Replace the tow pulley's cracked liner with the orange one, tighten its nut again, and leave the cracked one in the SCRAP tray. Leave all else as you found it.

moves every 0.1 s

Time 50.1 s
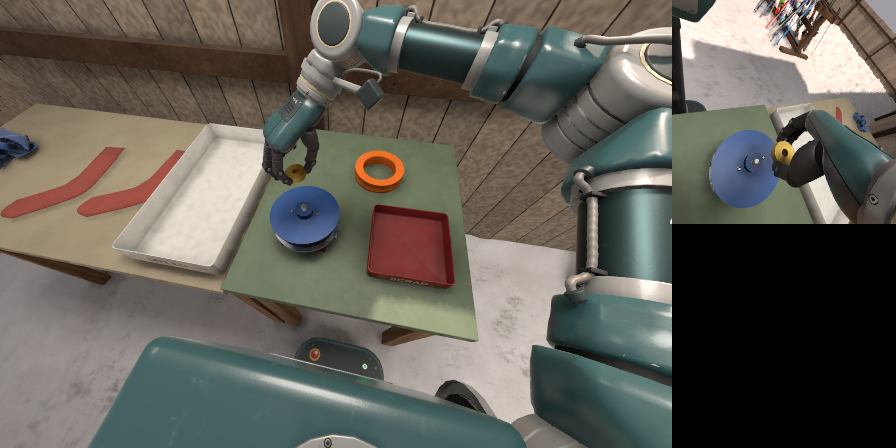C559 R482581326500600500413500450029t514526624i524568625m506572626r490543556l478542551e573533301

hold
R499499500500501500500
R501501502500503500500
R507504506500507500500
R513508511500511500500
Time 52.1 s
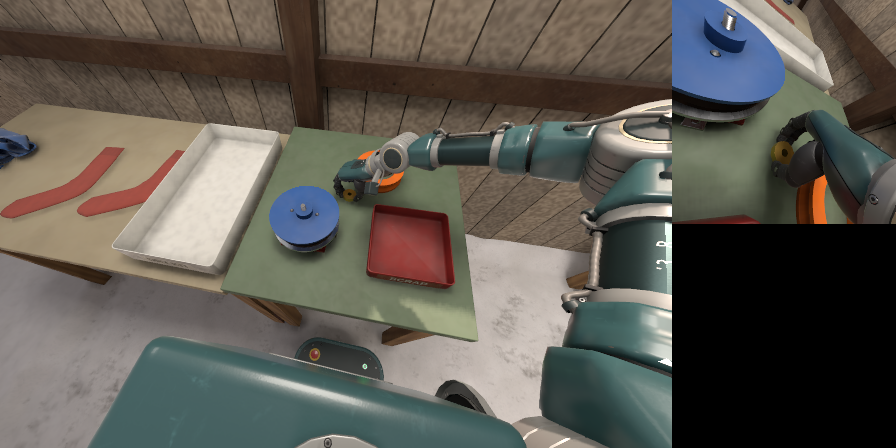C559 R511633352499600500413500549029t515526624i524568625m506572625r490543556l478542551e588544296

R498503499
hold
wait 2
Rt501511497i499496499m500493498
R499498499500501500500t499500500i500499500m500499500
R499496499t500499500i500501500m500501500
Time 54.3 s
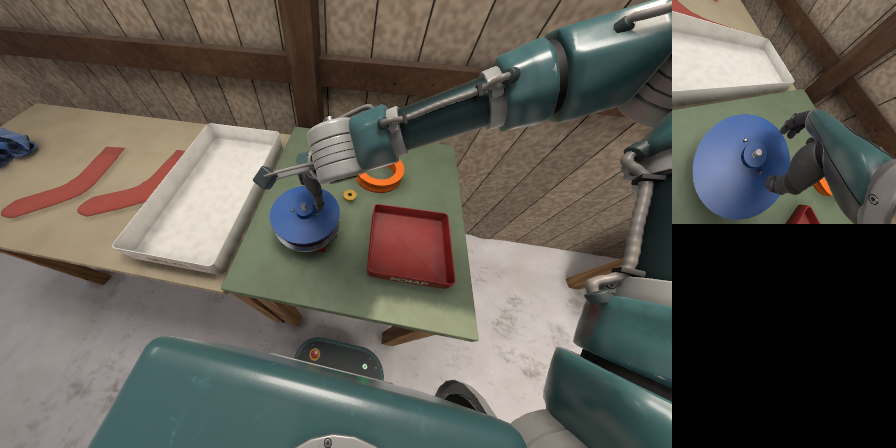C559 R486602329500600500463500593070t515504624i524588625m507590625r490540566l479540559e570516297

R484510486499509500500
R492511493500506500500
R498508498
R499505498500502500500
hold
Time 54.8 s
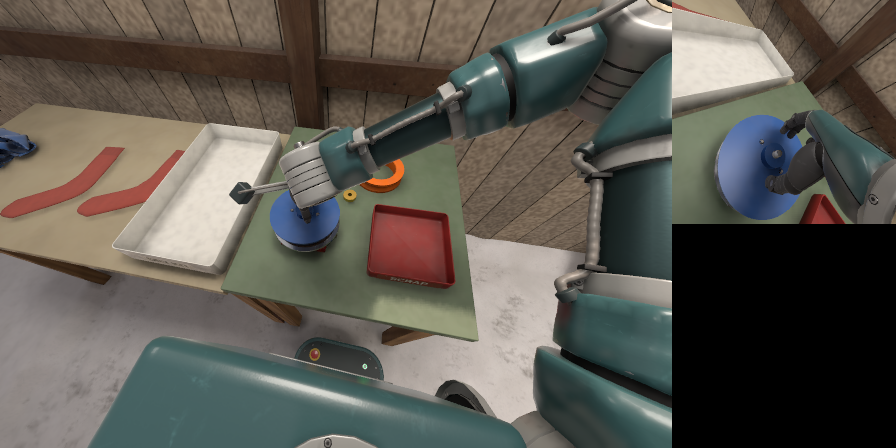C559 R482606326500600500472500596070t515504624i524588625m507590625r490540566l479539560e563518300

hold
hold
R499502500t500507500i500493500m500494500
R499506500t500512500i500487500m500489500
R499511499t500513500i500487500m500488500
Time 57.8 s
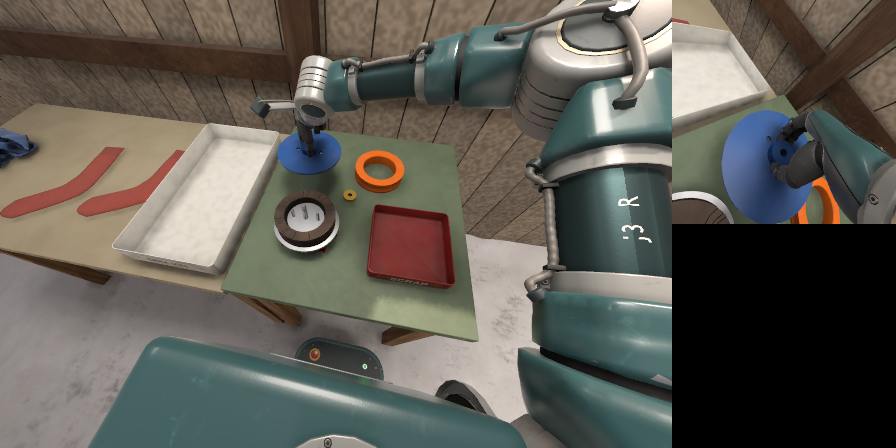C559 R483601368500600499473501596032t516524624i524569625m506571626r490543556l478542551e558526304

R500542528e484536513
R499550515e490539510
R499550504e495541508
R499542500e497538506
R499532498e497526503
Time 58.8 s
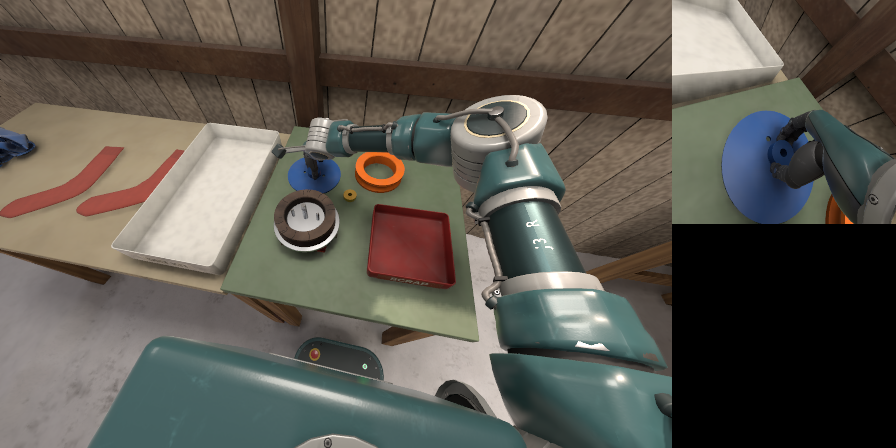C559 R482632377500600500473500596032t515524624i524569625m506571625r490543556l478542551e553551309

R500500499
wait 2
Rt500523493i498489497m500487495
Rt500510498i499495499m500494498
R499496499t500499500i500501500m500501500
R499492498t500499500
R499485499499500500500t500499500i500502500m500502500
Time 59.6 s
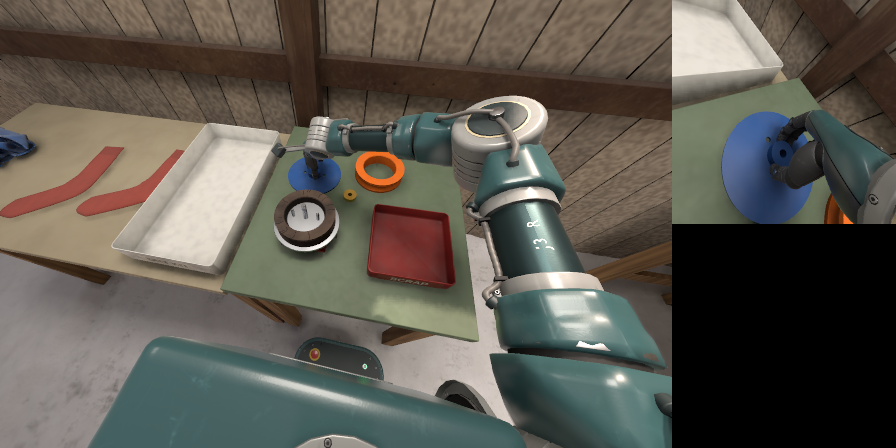C559 R482631377500600500473500596035t515521624i525570625m506572626r490543556l478542551e554551309

R500480499t500499500i500502500m500502500
R500473499499500499500t500497500i500503500m500503500
R499466498498500499500m500501500r500498503l500499501
R498457494497500499500t500499500r500498506l500499504
R497452487497500499500i499501500r500499505l500498504
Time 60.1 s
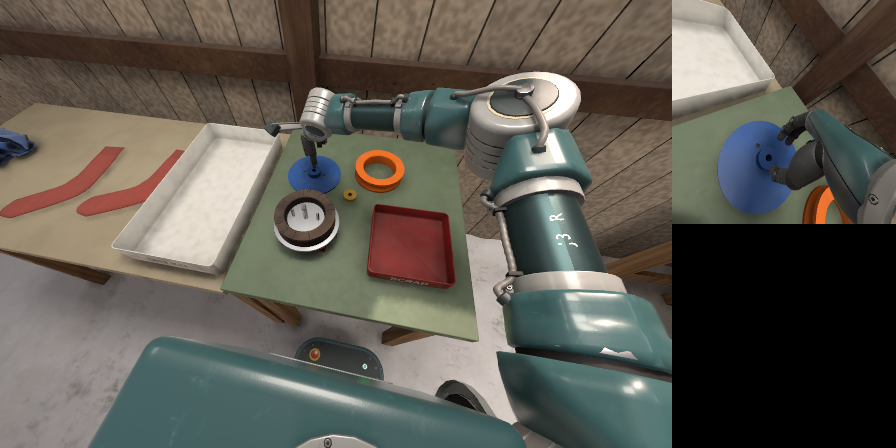C559 R482616376501600497473503596041t515519624i525574625m506575626r490541559l478541552e555543308

R496458473497500499500r500500503l501498506e509470494
R494471459496500499500r500500502e510472493
R492486447496500499500r500500502l501499504e511478493
R490497440496500499500r500500502e510485494
R490508442496499499500r500500502e505492497
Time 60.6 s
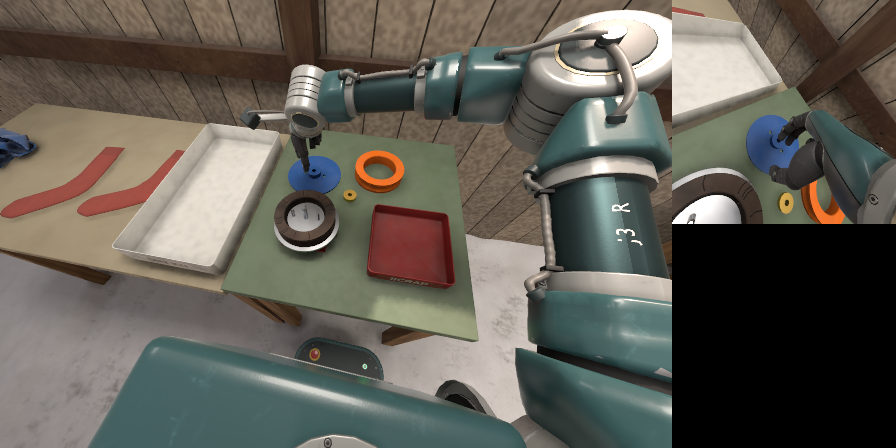C559 R480603358502600492473508596041t515519624i524574625m506575626r490541563l479539559e561531305

R492517450496500499500r500500502
R495527468496500499500
R496531484497500499500r500500501
R498526495
R499518498499500500500
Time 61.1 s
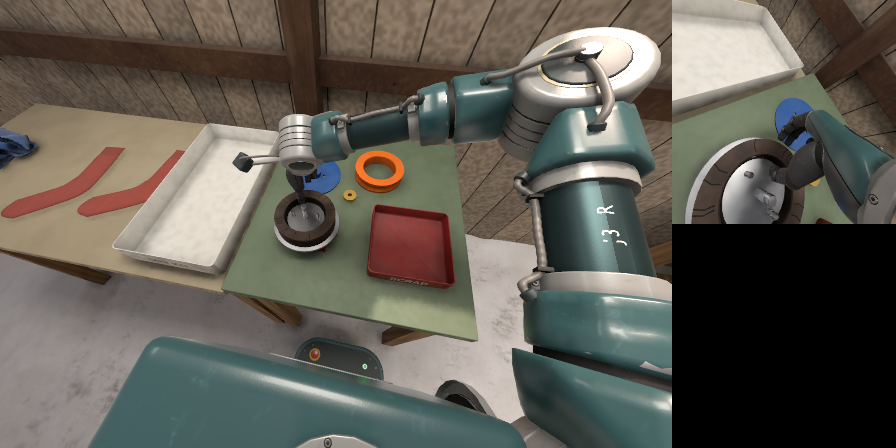C559 R478615340504599486473514595041t515519624i524574625m506575626r490540566l479539560e560535306

R499510499
R499505499
R499501500e498498500
hold
hold
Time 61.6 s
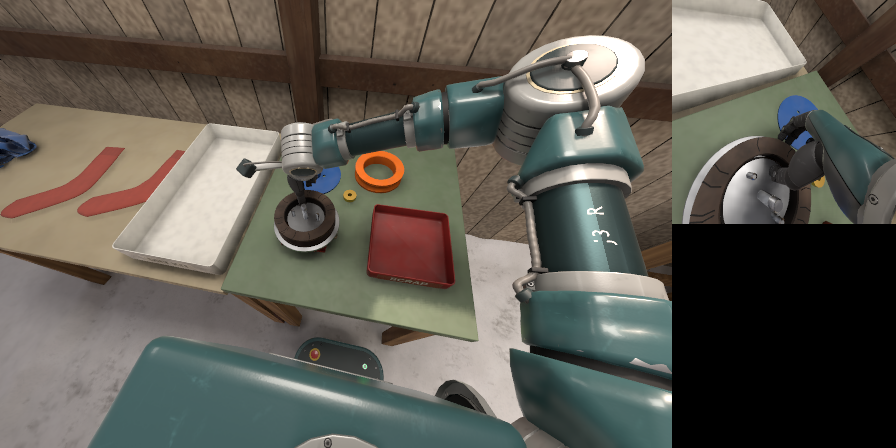C559 R478618340504599486473514595041t515519624i524574625m506575626r490540566l479539560e559536306

hold
Rt500503500i500498500m500496500
Rt500508500i500492500m500491500
Rt500512500i500488500m500487500
Rt500511500i500488500m500489499
Rt500500499i500500499m500498499
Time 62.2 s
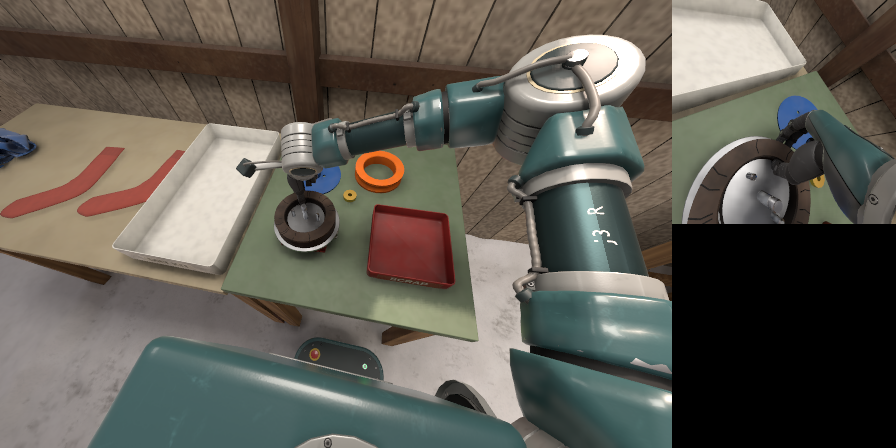C559 R478618341504599486473514595022t515528625i524565626m506565626r490540566l479539560e559536306

Rt501510496i499497498m500495496r500500499l500501498
Rt502522492i498491496m499490494r500500497l501500497
Rt503527490i498487496m499486494l501500497
Rt503525490r500500497l501500497
R499498499t503526490i499486496m500484494r500500497
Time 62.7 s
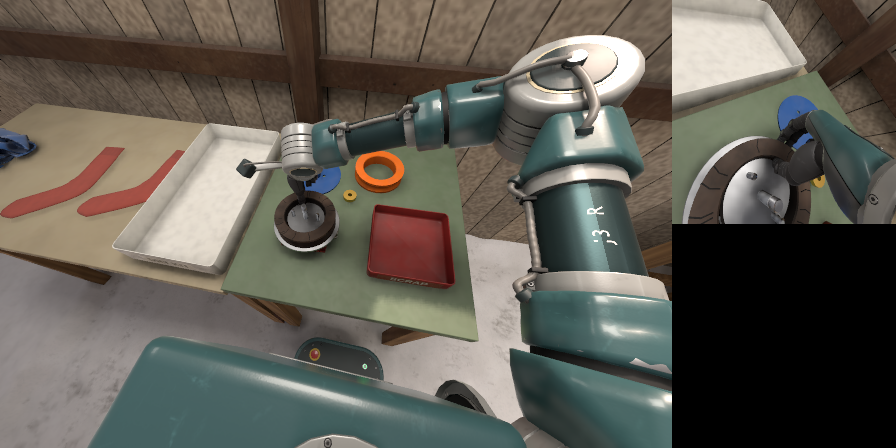C559 R478618340504599486473514595019t515531623i523565625m506565625r490540562l479539556e559536306

R499496499l500500498
R499492499r500500497l500500498
R500486499l500501498
R500478499
R500469499499500499500t502528489m499486494r500501498l500501498
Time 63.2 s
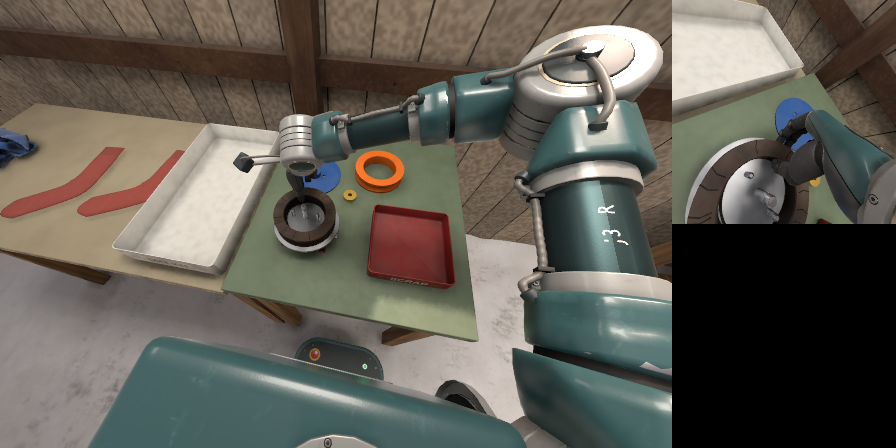C559 R478613340504599486473514595020t516529624i524563625m507564625r490540559l479540553e560533305

R502459498
R507454497499499500500e511475490
R521461493499497500500r499501499l500501499
R536473489499496500500
R550487486499495499500
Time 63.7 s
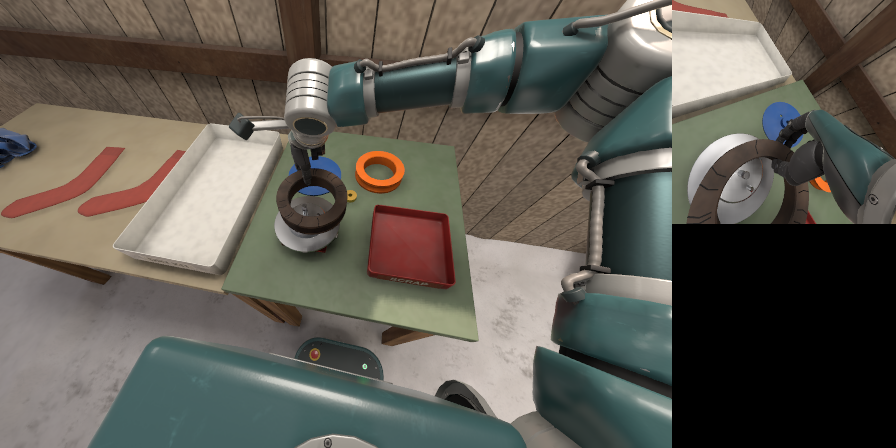C559 R484596339504599486471515594020t516529624i524563625m507564625r490542557l478541551e571524300

R557496485499494499500r500502499e554501473
R559501484499494499500e556504468
R558501484499494500500e554507464
R558501484499494499500e551509461
R558503484499494499500e548512457
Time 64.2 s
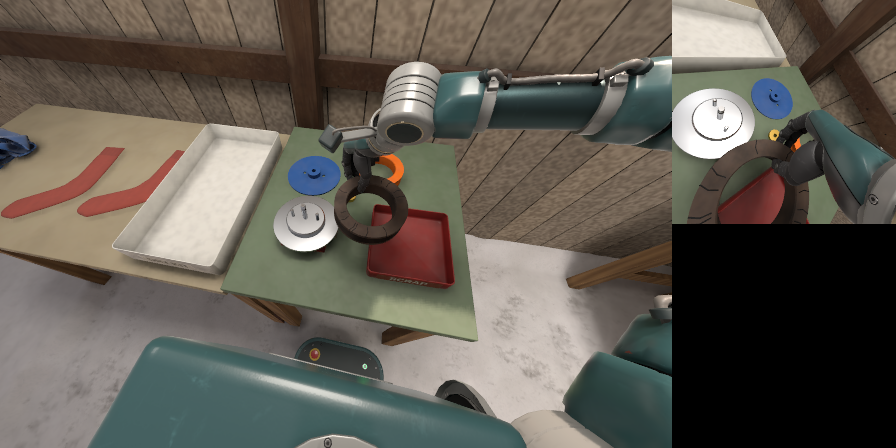C559 R516594331506599486460515591020t516529624i524563625m507564625r490543556l478542551e598526283

R556508484499493499500e543516456
R551515484499493499500e536518458
R539528487498493499500
R526539491499493499500
R512539495499494499500
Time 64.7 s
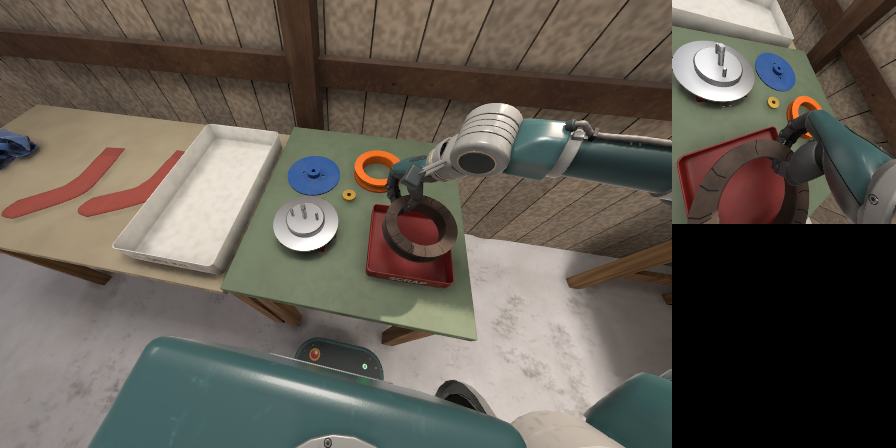C559 R539606324508599486449516585019t516529624i524563625m507564625r490543556l478542551e615536265

R504530497
R499517498499498499500
R498508499
R498502499
hold
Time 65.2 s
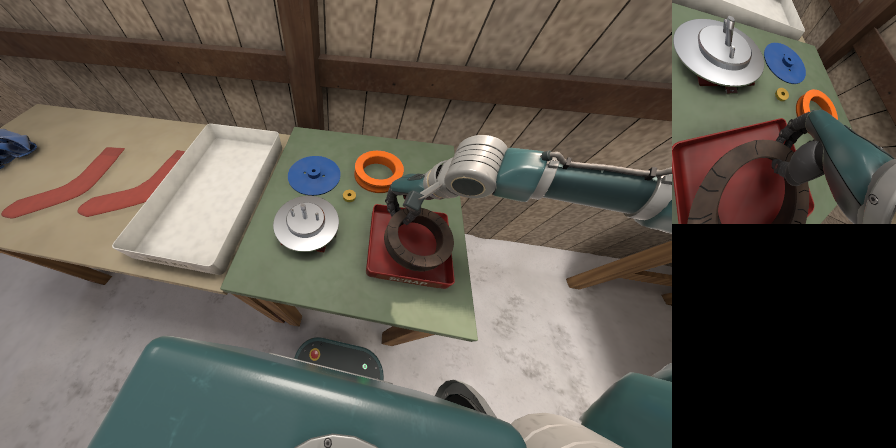C559 R540615323509599486446517583020t515529624i524563625m507564625r490543556l478542551e616541265

Rt503529488i498488496m499487495
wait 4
R499498500
hold
hold
hold
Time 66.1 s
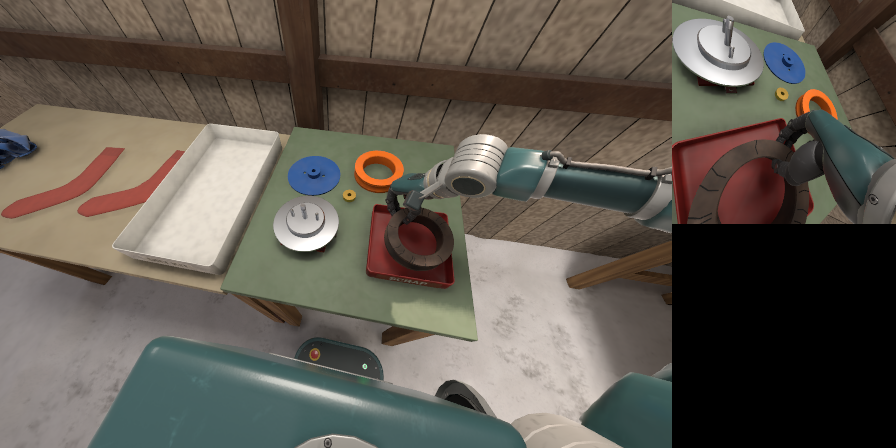C559 R541615324509599486446517583020t516529624i524563625m507564625r490543556l478542551e616541265

R498501498
R498504498
R499513498e500504502
R499521499e498507505
R499524498e497510506
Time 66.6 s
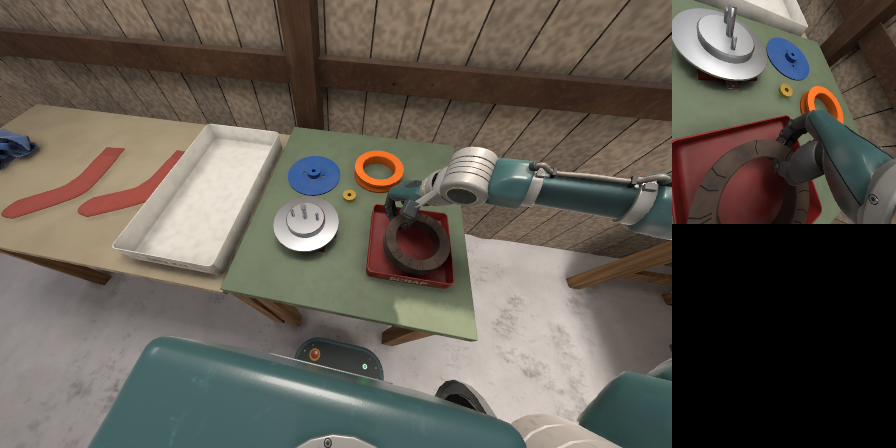C559 R540622323509599486446517583020t516529624i524563625m507564625r490543556l478542551e615542266

R499521498e499510504
R499515499500500499500e498508504
R499511499e499505503
R498506499
hold
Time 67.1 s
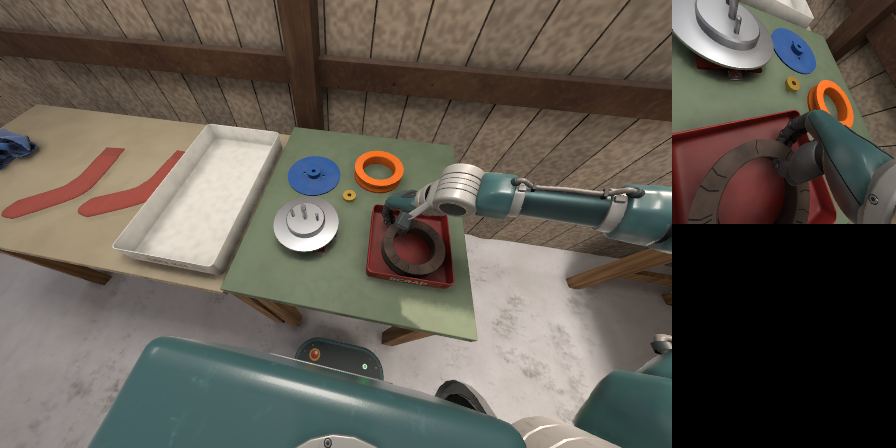C559 R540628323509599486446517583019t516530624i524563625m507564625r490543556l478542551e615546268

R499500500
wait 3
R499500499500500500500t502515495i499494498m499493497
R499499499t500501500i500499500m500499500
R499498499500499500500t500499500i500501500m500501500
R498498499t500499500i500501500m500502500
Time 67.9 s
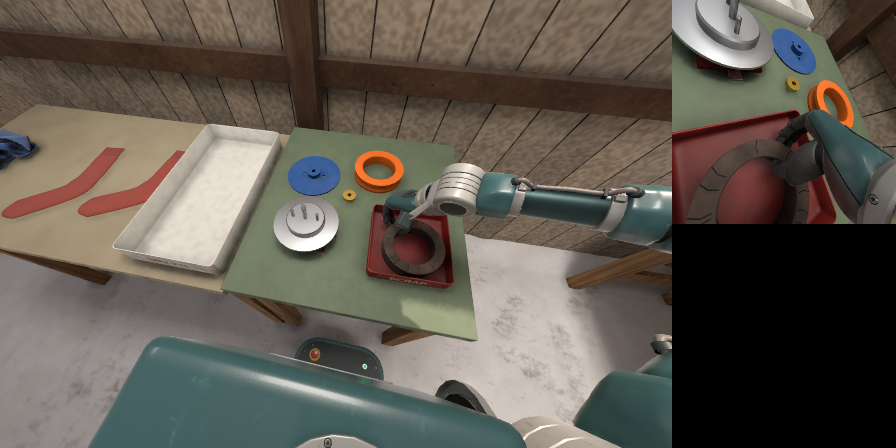C559 R541628323509599486446517582023t516527624i524565625m507565626r490543556l478542551e615546268

R498498499t500499500i500502500m500502500
R499497499501501500500t500498500i500503500m500503500
R499493499501502501500t500492500i500509500m500508500r500498503l500499503
R499490499502502501500t500487500i500514500m500513500r500499503
R499483499503504502500t500484500i500517500m500516499r500498506l501498506
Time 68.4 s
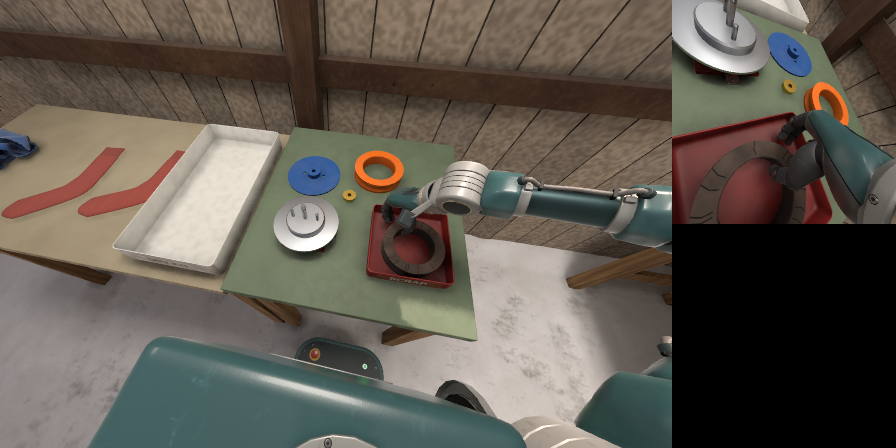C559 R540625323508599488447514584046t516517624i524578625m507577626r490542559l478540553e615546267

R499478501505506503500t500484500i499517500m500516499r500499504l500499504
R498475511508509504500i499510500l500500503
R497476525511512505500r500500502l500500502
R494484543513515505500r500500502e495502512
R493493555514516505500r500500502
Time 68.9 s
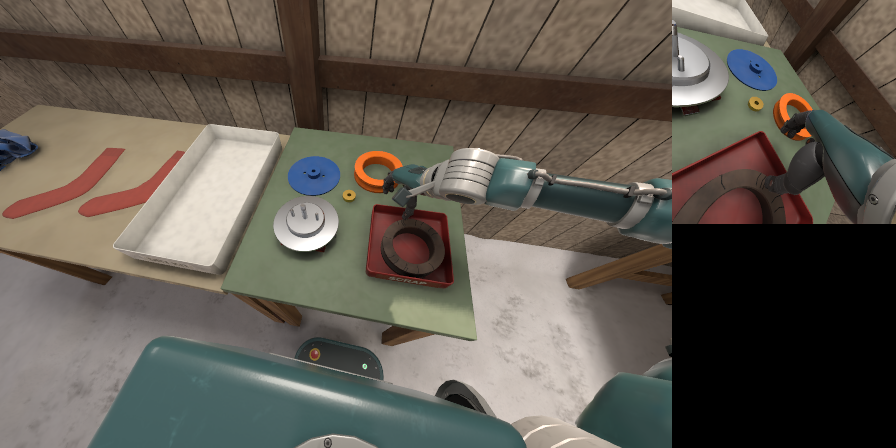C559 R539615337499600504465495594072t515504624i523590625m507590625r490541564l478539558e616546266

R491499559514516505500r500500502l501500501
R492502557515515504500
R493506547514514503500r500499501
R494511534512512502500r500499501l500500501e486523518
R496514518509508501500
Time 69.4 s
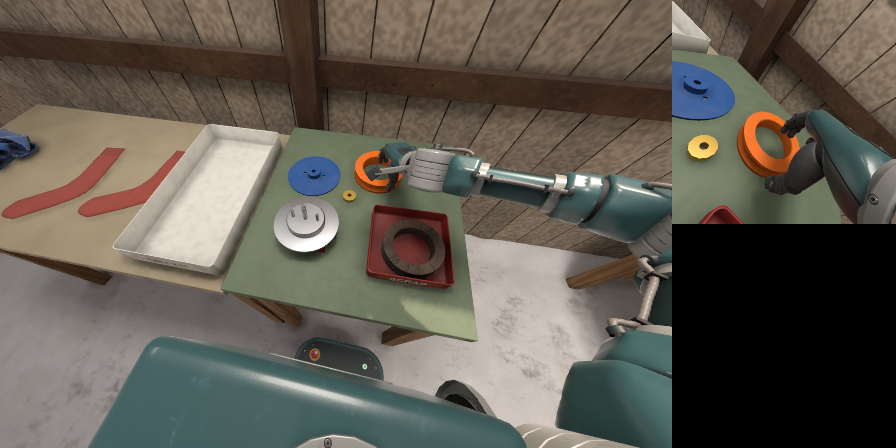C559 R535618362496596527489473596072t515503624i523590625m507590625r490540566l479539559e608556278

R498514506506505500500
R499510500503503500500
R499506499
R498502499501501499500
hold
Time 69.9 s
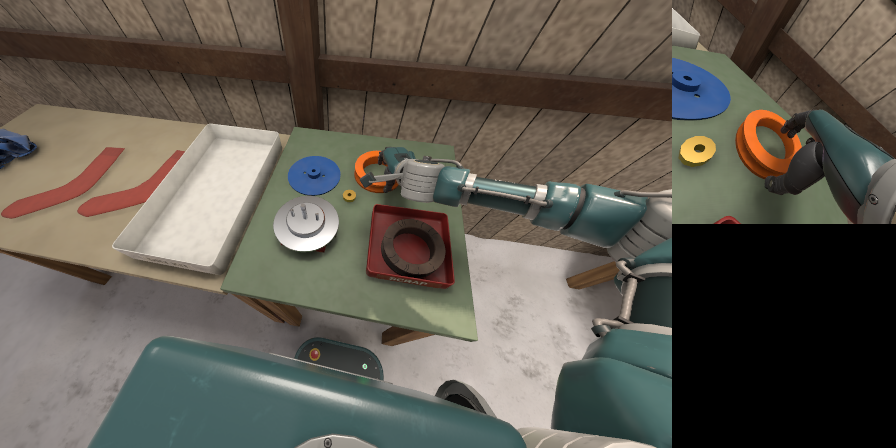C559 R536621363497595531493469595072t515503624i523590625m507590625r490540566l479539560e606561280

hold
hold
R500502499t500507500i500494500m499494500
R500504499t500512500i500488500m499489500
R499510498t499512500i500487500m500488500
R498515497t499511500i500488500m500488500
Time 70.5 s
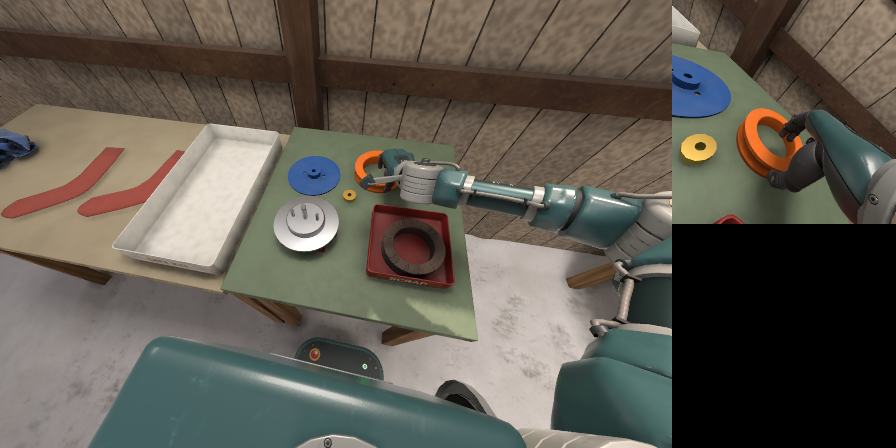C559 R536623362498595532493468595051t515514624i523579625m506580625r490540566l479539560e606562280

R498516496t500510500i500488500m500489500
R499513497t500509500i500488500m500489500
R499508498t500509500i500488500m500489500
R499504499t500510500i500495500m500490500
Rt500502500i500499500m500501500
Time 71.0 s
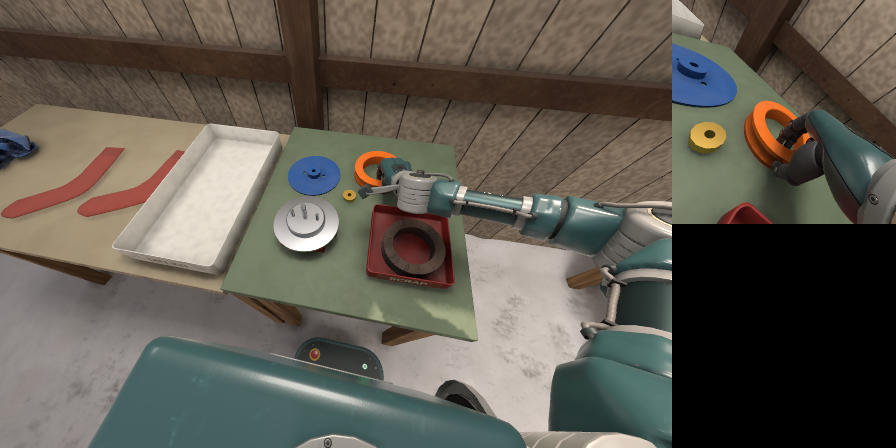C559 R535629362498595532493468595024t515526625i524564626m506565625r490540566l479539560e605566279

R499501499t501509497i499495498m500498498r500500498l500500499
Rt502520493i498488496m499491495r500500497l501500497
Rt503526490i498485494m499487494r500500497
Rr500500497l501501497
R499499499t503526491i498483495m500486495r500500497
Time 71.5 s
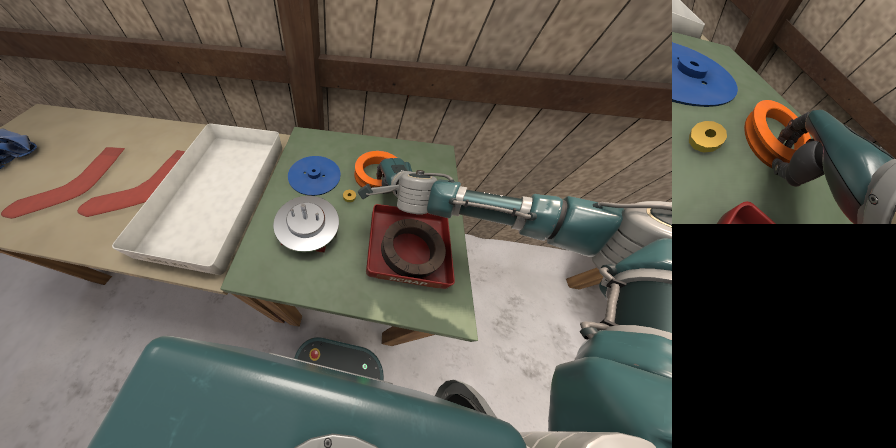C559 R535629362498595531493469595021t515529623i523564625m506565624r490540563l479540557e605566279

R499498499i498483495r500500497l500500498
R499495499r500500497l500500498
R499492499e502492500
R498487499t503527490r500501497l500501498
R497482498
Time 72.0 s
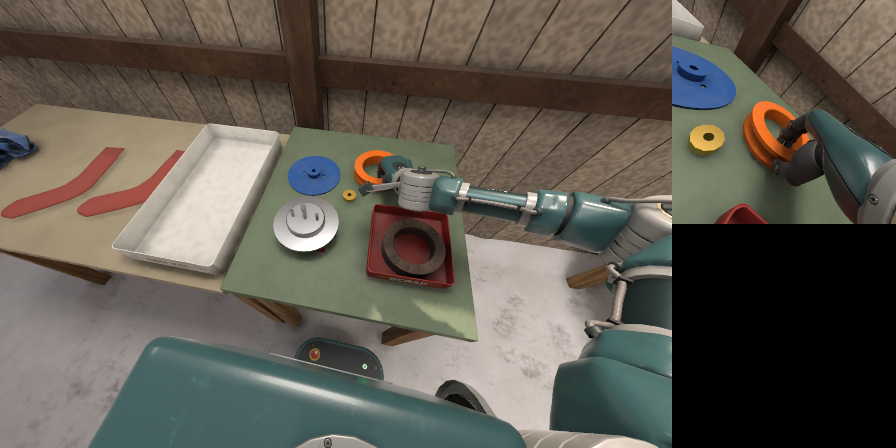C559 R535626361498595531493469595021t515528624i523563626m507565625r490540558l479541553e606564279

R495476496
R492469492m499486493r500501499l500501498
R487462488
R482457484e499478503
R476455478r499501499e496476506
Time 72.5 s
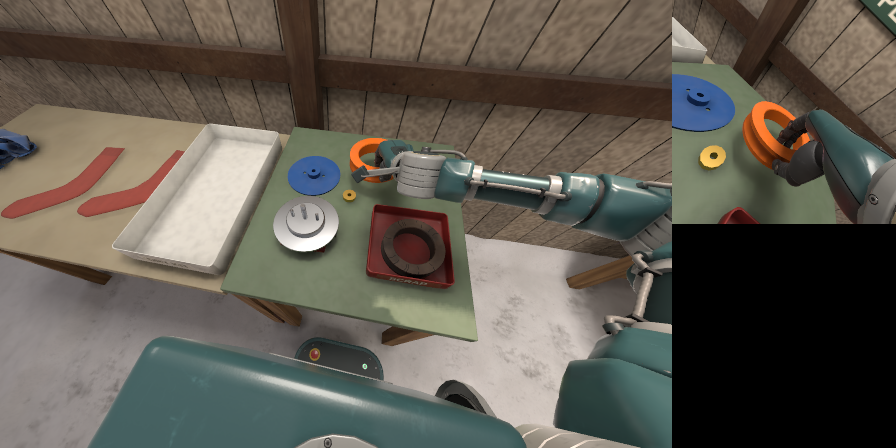C559 R531611357498595531493469595021t515528624i523563626m507564625r490541557l478542551e606556280

R470456472
R463465465
R459475461e482487519
R455487457e474492525
R454494457e467498529
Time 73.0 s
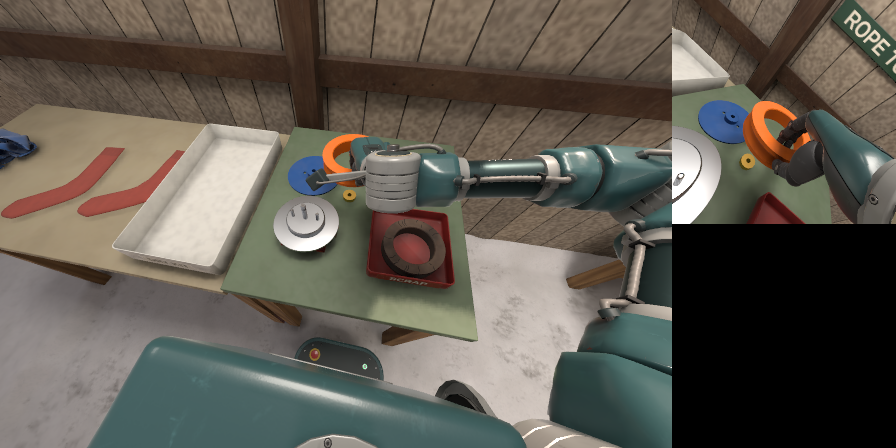C559 R511595337498595531493469595021t515528624i523563626m507564625r490542556l478542551e598548288

R453499456500500501500e460503531
R454500456e453503531
R454500455e445506531
R456502457e441508528
R463510464
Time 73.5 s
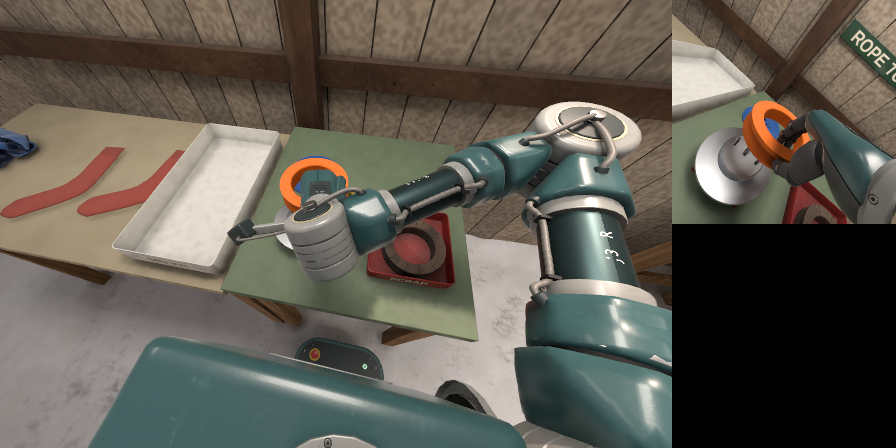C559 R489596315497595531493469595021t514528624i523563626m507564625r490542556l478542551e572550304

R472522473t505527490r500501500
R484527485e475517507
R493527493e488515502
R499522498e498510500
R499515499
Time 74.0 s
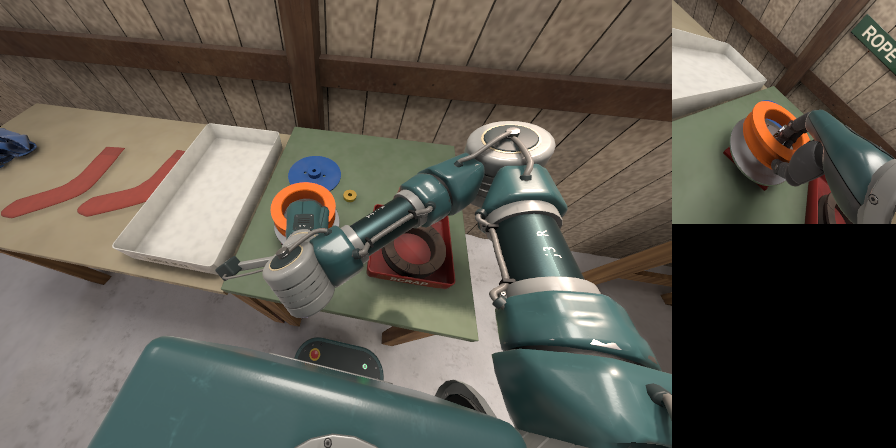C559 R483609310497595531493469595021t516528624i524563626m507564625r490543556l478542551e559559308

R499508499
R499503498
hold
hold
hold
R500499500
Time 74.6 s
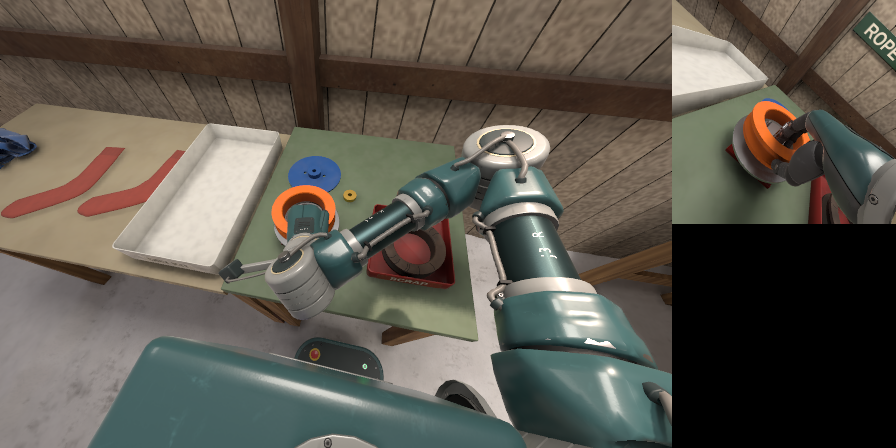C559 R483611309497595531493469595021t516528624i524563626m507564625r490543556l478542551e559560308

R501500501
R501501501
R500502500
R499504500
R499504499
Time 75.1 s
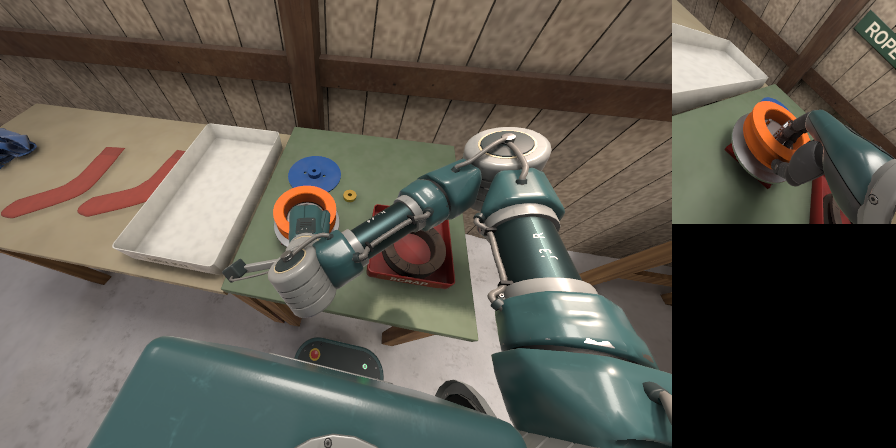C559 R484613310497595531493469595021t516528624i524563626m507564625r490543556l478542551e560561307

R499504499
R499504499
R499505499
R499504499
R499504499
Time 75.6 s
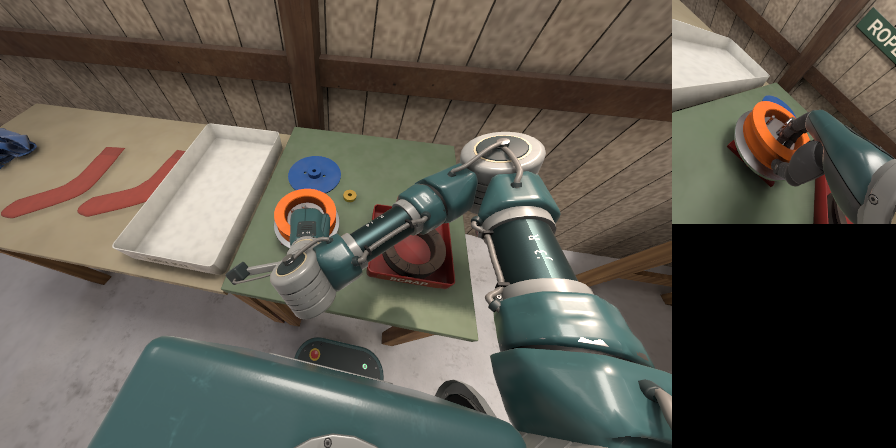C559 R484615310497595531493469595021t516528624i524563626m507564625r490543556l478542551e560562307

R499504499
R499504499
R499504499
R500504499
R500504499
